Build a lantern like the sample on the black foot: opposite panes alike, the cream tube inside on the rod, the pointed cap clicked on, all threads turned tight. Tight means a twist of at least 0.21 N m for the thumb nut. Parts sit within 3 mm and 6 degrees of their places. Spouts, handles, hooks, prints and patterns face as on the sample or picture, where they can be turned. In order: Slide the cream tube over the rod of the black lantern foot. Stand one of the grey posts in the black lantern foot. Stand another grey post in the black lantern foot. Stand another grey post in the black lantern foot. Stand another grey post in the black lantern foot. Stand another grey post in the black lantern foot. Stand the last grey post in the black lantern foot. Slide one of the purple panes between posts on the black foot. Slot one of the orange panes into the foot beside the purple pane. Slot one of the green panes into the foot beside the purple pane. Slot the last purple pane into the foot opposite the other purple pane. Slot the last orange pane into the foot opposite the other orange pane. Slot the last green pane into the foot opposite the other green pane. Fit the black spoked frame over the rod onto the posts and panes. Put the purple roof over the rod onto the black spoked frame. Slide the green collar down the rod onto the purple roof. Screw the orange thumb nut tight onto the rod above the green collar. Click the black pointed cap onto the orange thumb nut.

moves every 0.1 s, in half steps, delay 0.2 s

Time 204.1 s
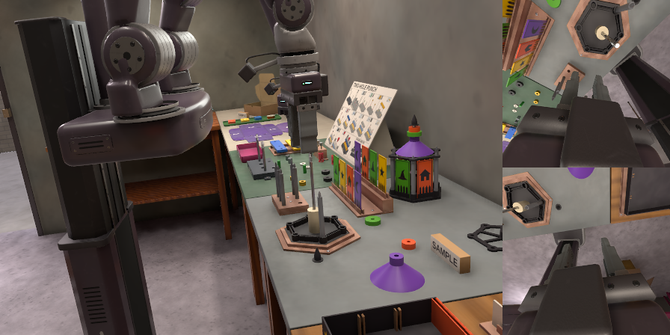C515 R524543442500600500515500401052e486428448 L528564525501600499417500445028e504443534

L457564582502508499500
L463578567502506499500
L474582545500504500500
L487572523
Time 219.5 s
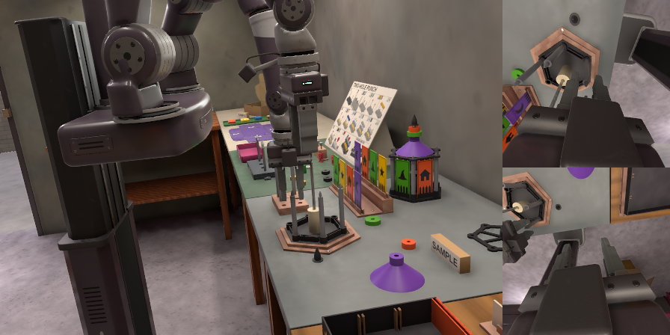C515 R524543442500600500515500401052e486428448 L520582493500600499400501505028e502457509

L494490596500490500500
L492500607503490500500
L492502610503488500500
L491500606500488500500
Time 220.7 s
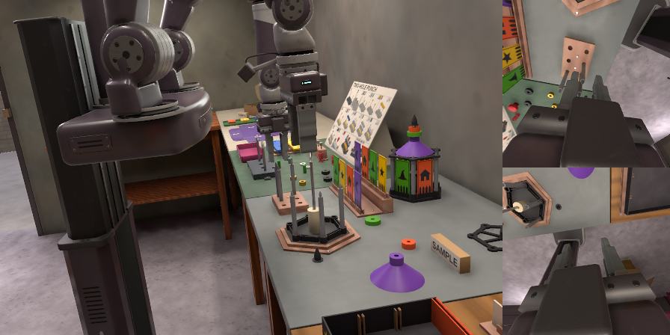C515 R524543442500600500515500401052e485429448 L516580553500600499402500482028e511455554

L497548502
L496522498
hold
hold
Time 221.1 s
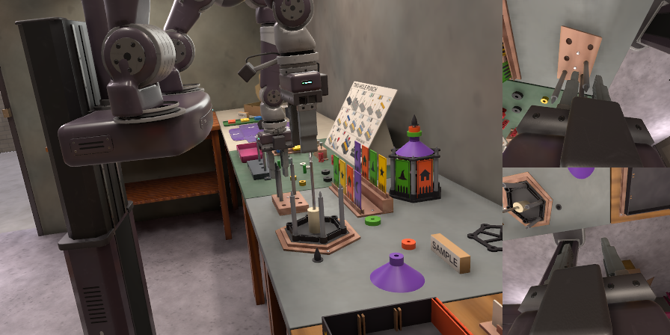C515 R524543442500600500515500401052e485428448 L516592556500600500402500481028e515466556

hold
L498498501500500500472
hold
hold
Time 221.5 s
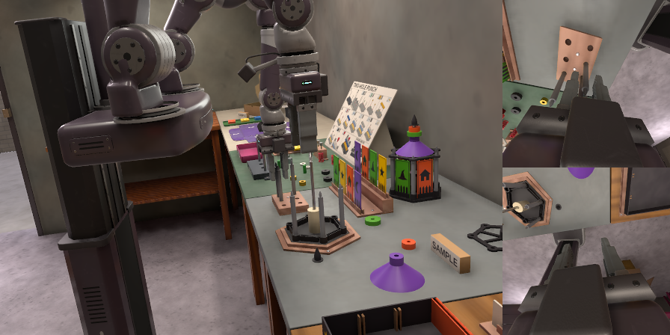C515 R524543442500600500515500401052e485429448 L516592556500600500402500481028e515466556

hold
hold
hold
L499468498
L504442492
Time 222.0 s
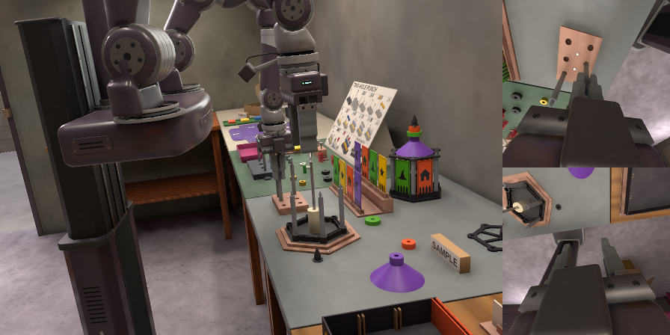C515 R524543442500600500515500401052e485429448 L516592556500600500402500481010e515466556

L525452463500496500500
L546476432500492500500
Re498500501 L559490416500488500500e522496427
Re498500501 L559496416500488500500e527502431
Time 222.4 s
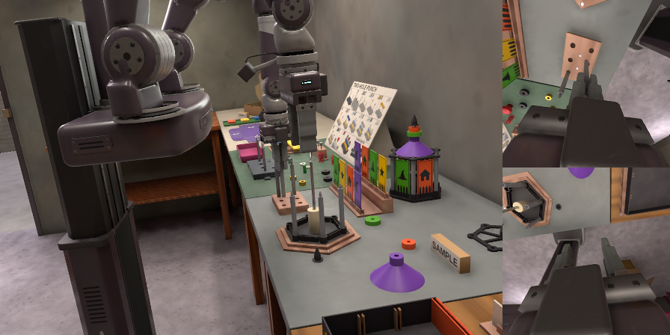C515 R524543443500600500515500401052e485429448 L521584549500600500402500478010e513457548

L561496412500490500500e513508432
Re509494498 L563496408499490498500e498506461
Re507494499 L562496407499488498500e503516439
L563496405499488498500
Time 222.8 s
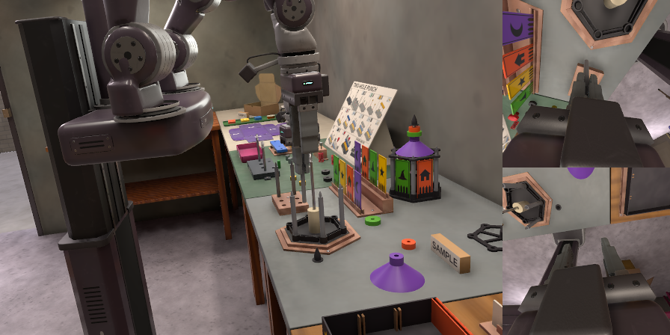C515 R524543442500600500515500401052e485428448 L534583531500600500404500470010e516459534

L553506421499490498500
L539512442499492498500
L521510468
hold
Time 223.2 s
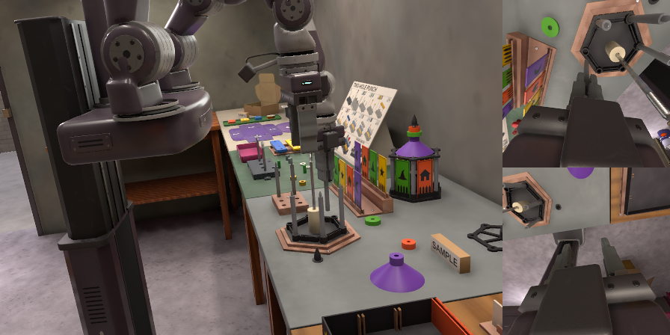C515 R524543442500600500515500401052e486428448 L545584514500600500407500463010e518463524

hold
hold
hold
hold
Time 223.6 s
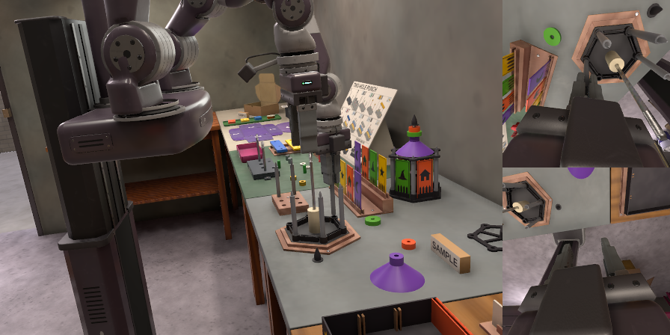C515 R524543442500600500515500401052e486428448 L546585513501600500407500463010e518464523

L500500500
L500504500
L498506501
L498508501
L498508501
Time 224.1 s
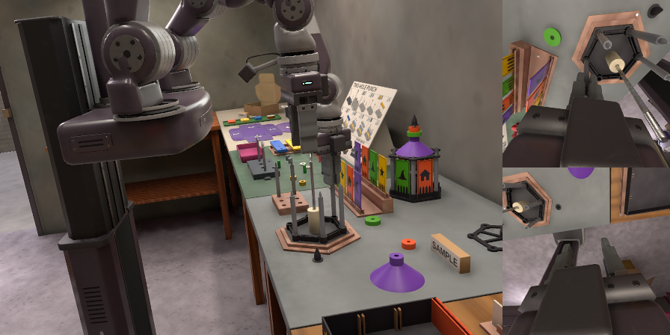C515 R524543442500600500515500401052e486428448 L547585512500600500407500463010e519465523

L498510501
L498510501
L498510501
L498510501
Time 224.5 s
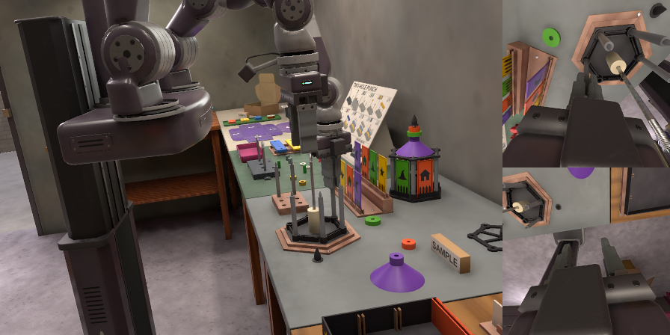C515 R524543442500600500515500401052e486428448 L547588512500600500407500463010e520467523

L498508501
L498504501
hold
hold
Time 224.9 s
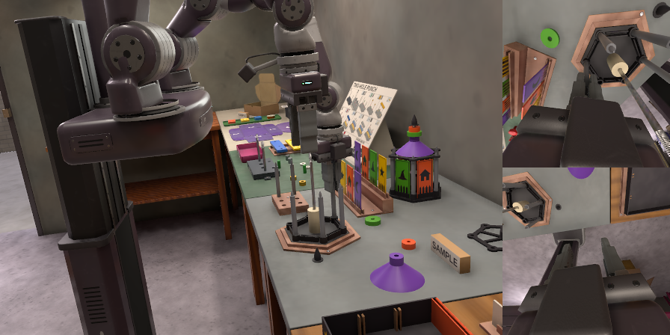C515 R524543442500600500515500401052e486428448 L547590512500600500407500463010e520469523

hold
L498500501498500501518
hold
hold
hold
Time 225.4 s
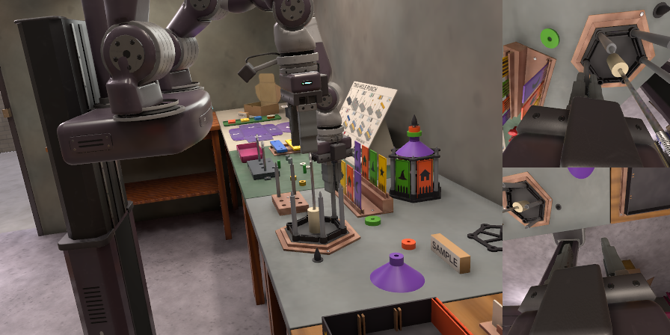C515 R524543442500600500515500401052e486428448 L547590513500600499407500463028e520469523

hold
L497478500
L498446501
L490432523500504500500
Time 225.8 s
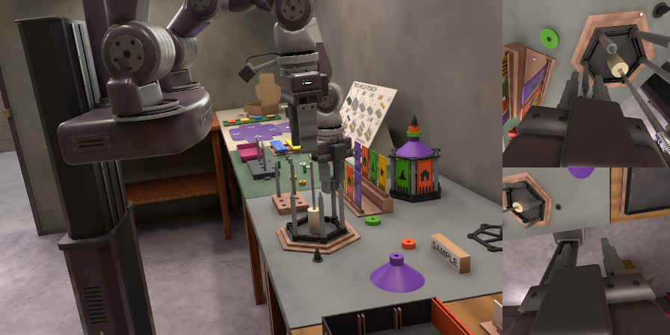C515 R524543442500600500515500401052e486428448 L547590513500600499407500463028e520468523

L477442558500510500500
L466458587500514500500
L461472603500518500500
L459480610500518500500
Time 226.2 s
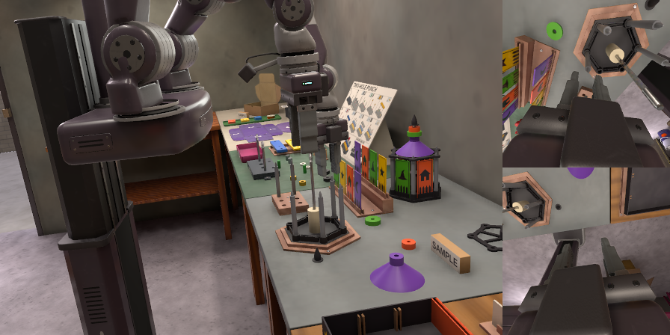C515 R524543442500600500515500401052e486428448 L544577520501600499405500467028e515456531

L458484609501518502500
L458482609503520500500
L458482609503520500500
L458494606503518500500
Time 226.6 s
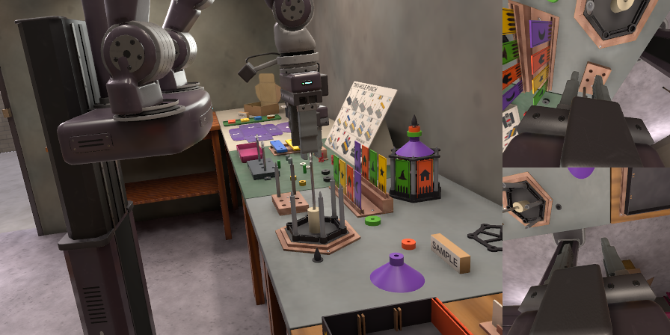C515 R524543442500600500515500401052e486428448 L536573543501600499402500480028e512449547

L460512602501518502500
L471544573501514502500
L484584538
L493594511
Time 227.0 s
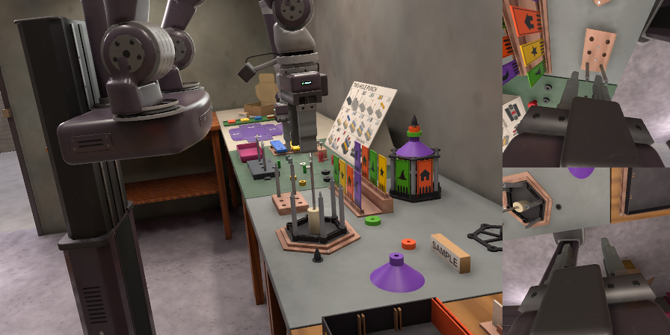C515 R524543442500600500515500401052e486428448 L528574564501600499400500494028e510451562

L496578501
L496548498
L494518499
hold
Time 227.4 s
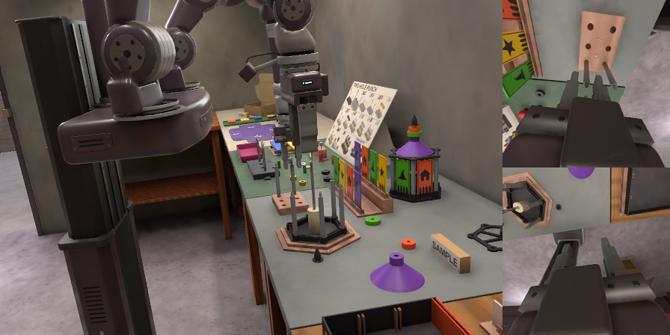C515 R524543442500600500515500401052e486428448 L527591567499600499400499495028e516466564

hold
L500500500499500498472
L500500500
L497498500500500500500
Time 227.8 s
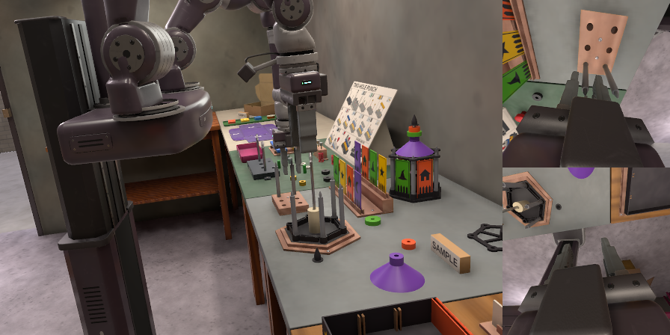C515 R524543442500600500515500401052e486428448 L526593567500600500400500495028e516467564

hold
hold
hold
L499472498
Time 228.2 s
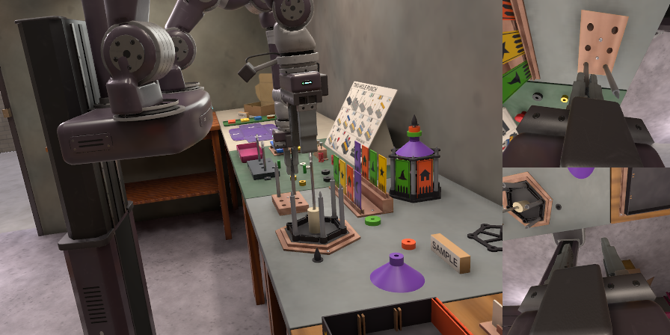C515 R524543442500600500515500401052e486428448 L526593567500600500400500495010e515467564

L497450492
L491458459500506500500
L485476423500512500500
L484490404500514500500
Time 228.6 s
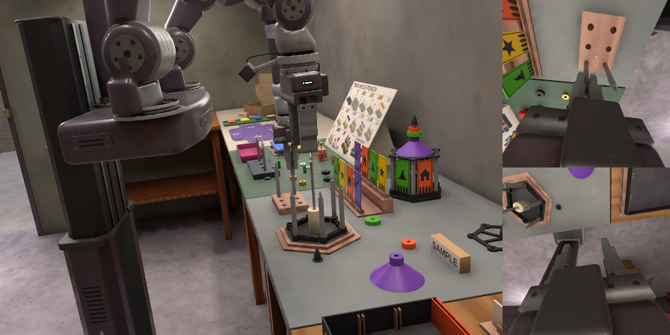C515 R524543443500600500515500401052e486428448 L526586566501600500400501496010e514460561

L485494400500514500500
L485494400498514501500
L487492399498514501500
L486492397498514501500
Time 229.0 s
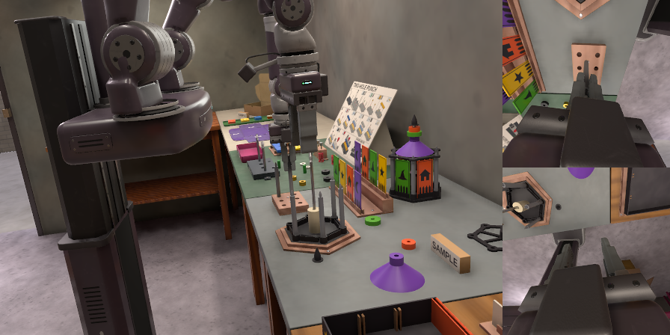C515 R524543442500600500515500401052e486428448 L523585545501600500400501506010e514458543

L484494398498514501500
L488494400497514500500
L488494403499514498500
L490500422500510500500
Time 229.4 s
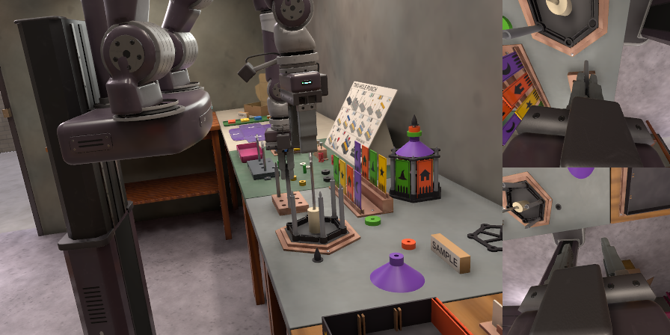C515 R524543442500600500515500401052e486428448 L520584524500600500401500516010e510458525

L493508445498506501500
L498506471
L498500491
hold
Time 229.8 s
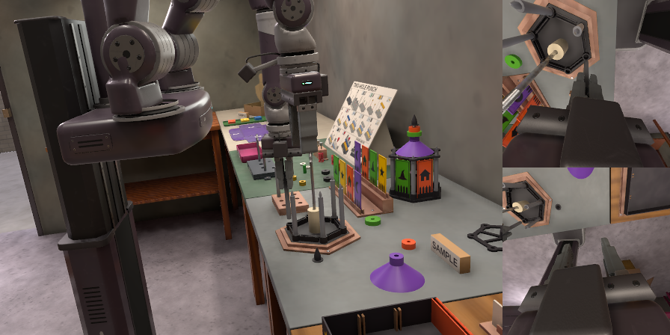C515 R524543442500600500515500401052e486428448 L518585509500600500402500522010e509459515

hold
hold
hold
hold
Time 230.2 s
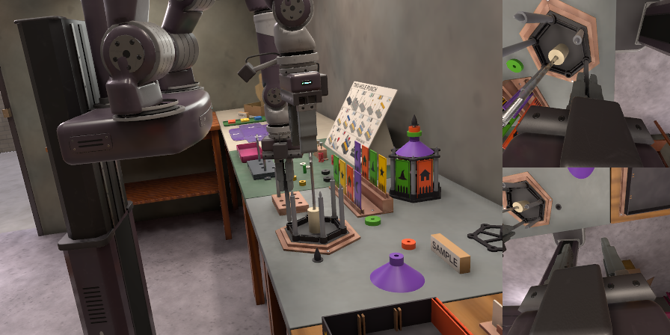C515 R524543442500600500515500401052e486428448 L518585509500600499403500522010e508459515

hold
hold
L498500504
L499504506
L500508503
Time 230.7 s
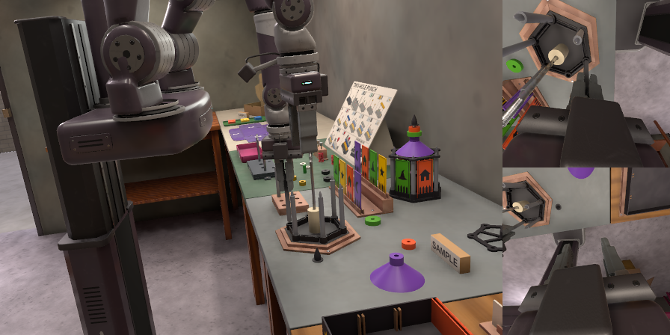C515 R524543442500600500515500401052e486428448 L518585509500600499403500522010e508459515

L498508501
L497510502
L498510501
L498510501
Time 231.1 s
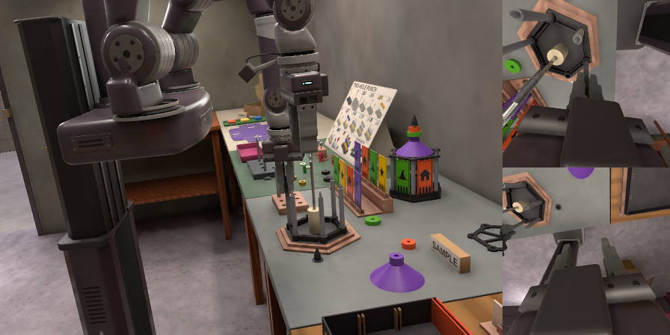C515 R524543442500600500515500401052e486428448 L518587509500600499402500522010e508461516

L498510501
L498510501
L497508502
hold
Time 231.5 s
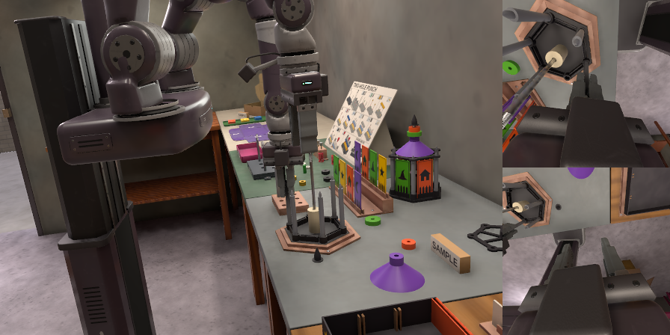C515 R524543442500600500515500401052e486428448 L518590509500600499403500522010e509464515

hold
hold
hold
hold
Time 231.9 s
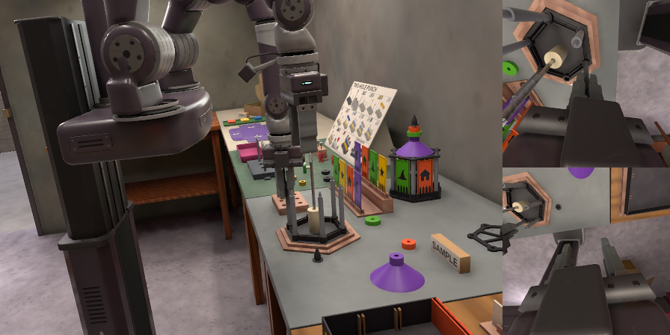C515 R524543442500600500515500401052e486428448 L518590509500600499403500522010e508464516

hold
hold
hold
hold
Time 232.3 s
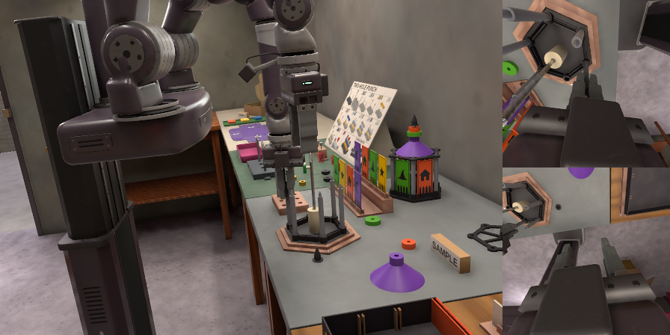C515 R524543442500600500515500401052e486428448 L518590509500600499403500522010e508464516

hold
hold
hold
L498498501502500499518
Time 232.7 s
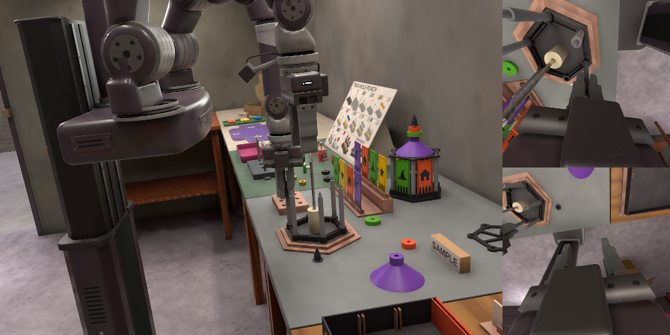C515 R524543442500600500515500401052e486428448 L518590509500600499403500522010e508464516

hold
hold
hold
L496488501
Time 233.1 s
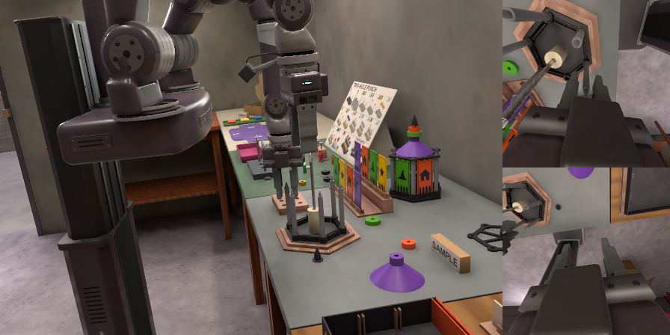C515 R524543442500600500515500401052e486428448 L518590509501600500402501522028e510464514

L497458500
L499432506
L498424524500498500500
L495434549500496500500
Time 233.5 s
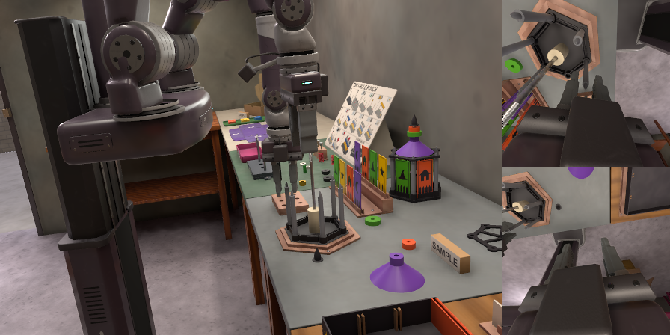C515 R524543442500600500515500401052e486428448 L518582510501600500403501522028e509456515

L494464583500492500500
L492492607500490500500
Re498500501 L490502617500488500500e532498589
L488502615500488500500
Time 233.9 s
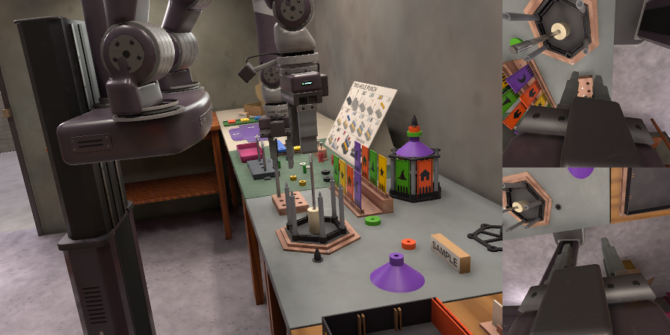C515 R524543442500600500515500401052e486428448 L518574525501600500402501517028e509447528

L490502614501488502500
L492502613503490500500
L492504613502488499500
L490522599502490499500
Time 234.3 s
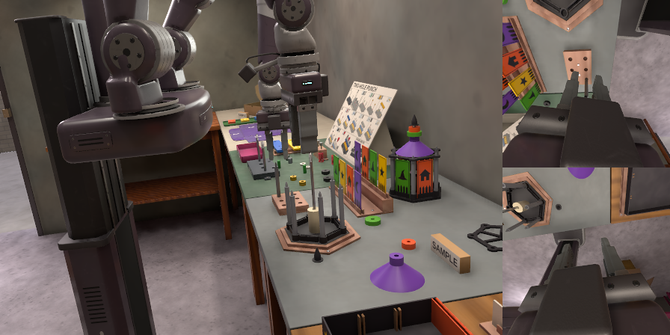C515 R524543442500600500515500401052e486428448 L516574550500600499400500509028e513447550

L493558569503494500500
L497582538503496500500
L499578516
L500554503
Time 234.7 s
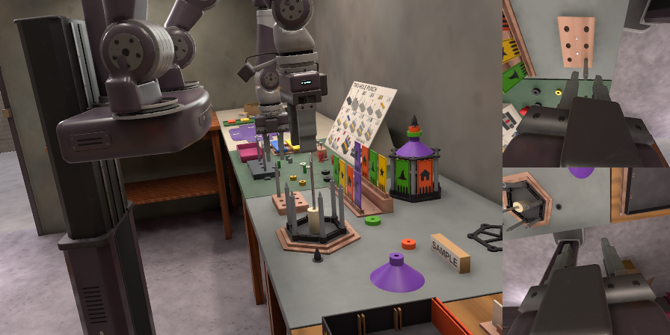C515 R524543443500600500515500401052e486428448 L515585565500600499400500504028e517458566

L497526500
hold
hold
hold
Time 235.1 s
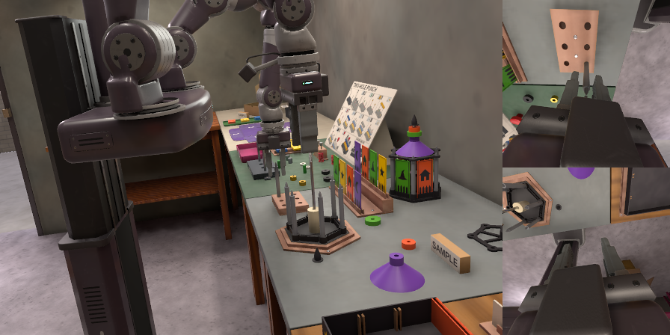C515 R524543442500600500515500401052e486428448 L515592566500600500400500504028e519466568

hold
hold
L500498497
hold
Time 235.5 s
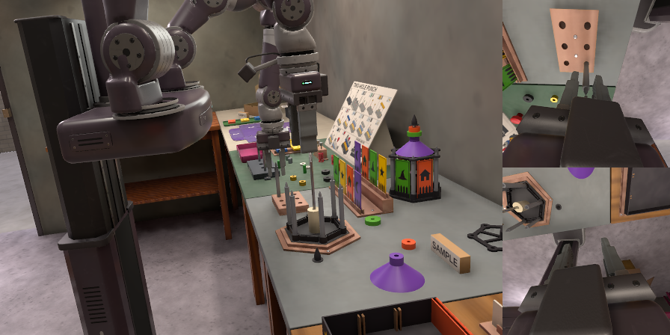C515 R524543442500600500515500401052e486428448 L515592566500600500400500504028e519466567

hold
hold
L498498501500500500472
hold
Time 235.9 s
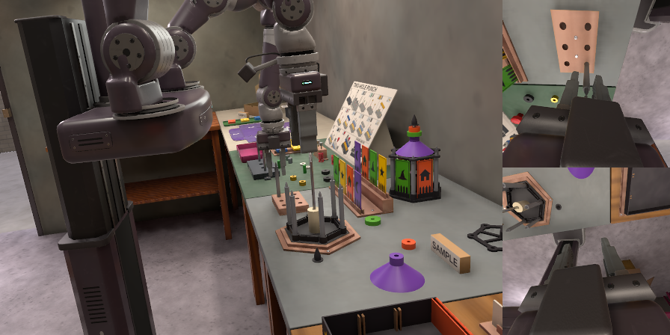C515 R524543442500600500515500401052e486428448 L515592566501600500400501504028e520466567

hold
hold
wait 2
L499472498
L501448492
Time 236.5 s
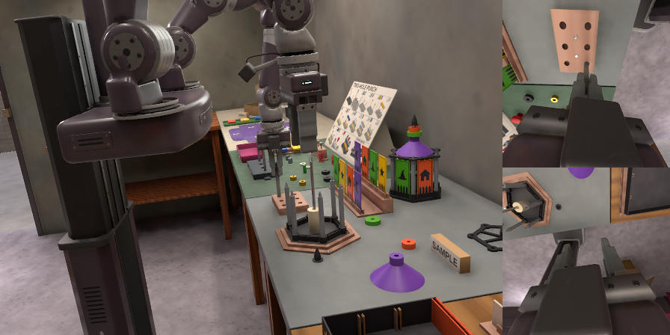C515 R524543442500600500515500401052e486428448 L515592566500600500400500504010e519465567

L514456459500496500500
L525478422500492500500
L532490404500492500500
L534492400499492498500
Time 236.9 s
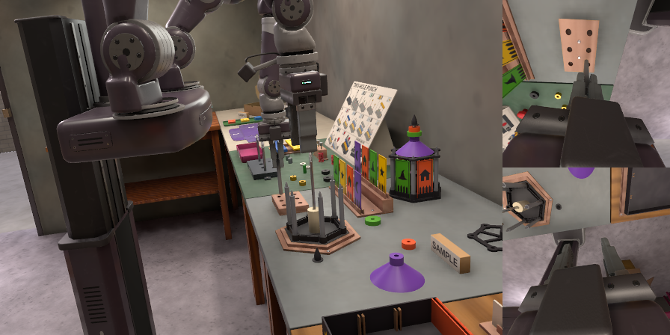C515 R524543443500600500515500401052e486428448 L518584558500600501400500501010e518458557

L532494401497490500500
L532494404497490500500
L532494404497490500500
L532496407500492500500
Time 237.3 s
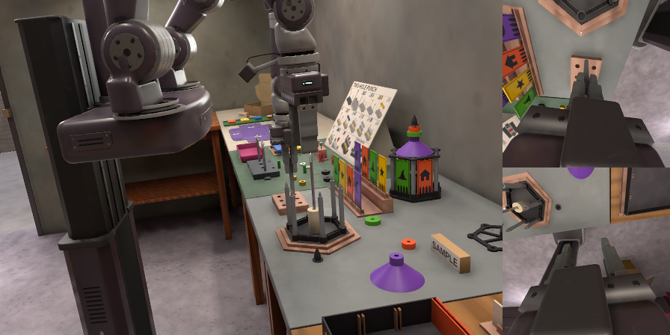C515 R524543442500600500515500401052e486428448 L526583536500600500400500494010e519457537

L528502425500494500500
L520508447500494500500
L509508473
L501502492499500498500
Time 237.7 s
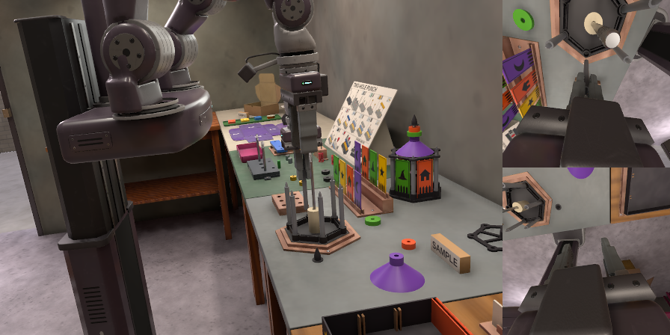C515 R524543442500600500515500401052e486428448 L531584520500600500401500488010e518459525

hold
L497498502
hold
L498500501
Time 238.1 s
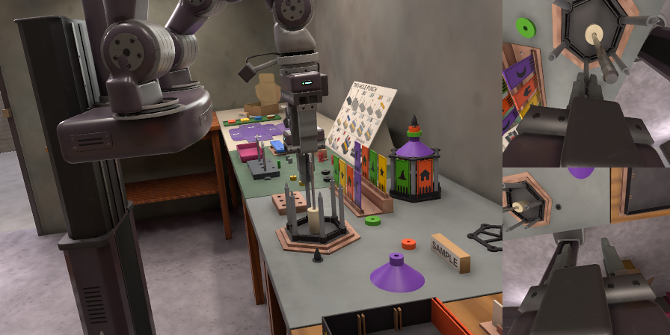C515 R524543442500600500515500401052e486428448 L532584519501600500401501488010e518459524

hold
L497500502
hold
hold
hold
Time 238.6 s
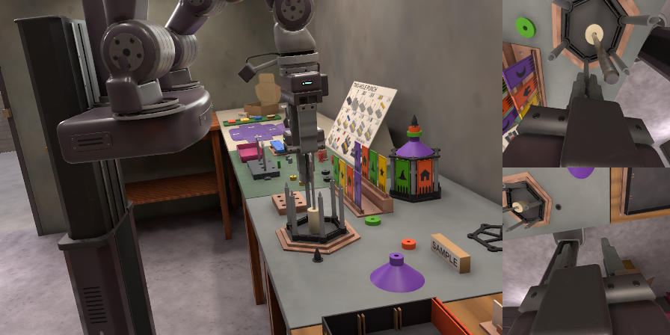C515 R524543442500600500515500401052e486428448 L532585519500600500401500488010e518459524

L498500501
L498504501
L497506502
L497508502
L498510501
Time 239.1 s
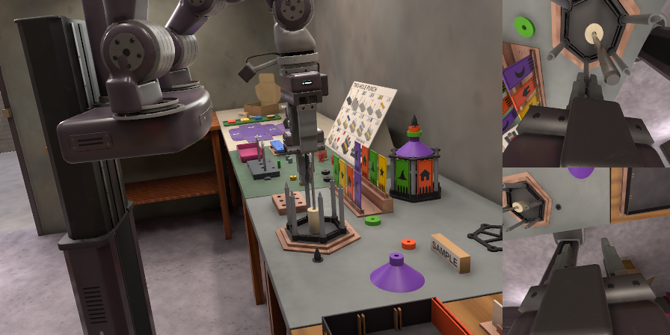C515 R524543442500600500515500401052e486428448 L532586519500600500401500488010e518460524

L497510500
L497510500
L498510501
L498510501
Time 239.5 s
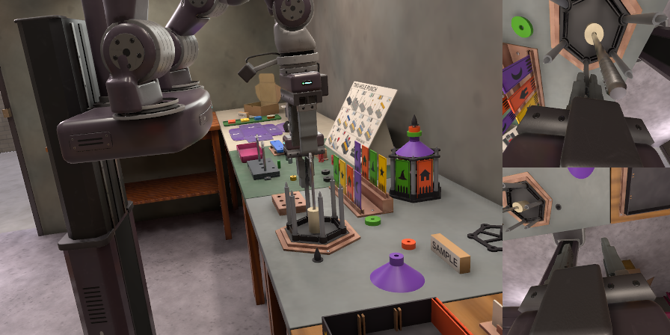C515 R524543442500600500515500401052e486428448 L531588519500600500401500488010e519462524

L498508501
hold
hold
hold
